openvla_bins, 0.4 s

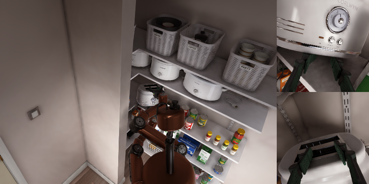R 153 -38 1983, -22 -36 91, 98 -6 21, 66. L 136 147 2055, 3 -52 85, 100 7 1, 48. Camera 2384, 8 -76 -65

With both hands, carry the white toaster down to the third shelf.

132 125 133 126 140 140 124 128 124 132 128 140 139 86
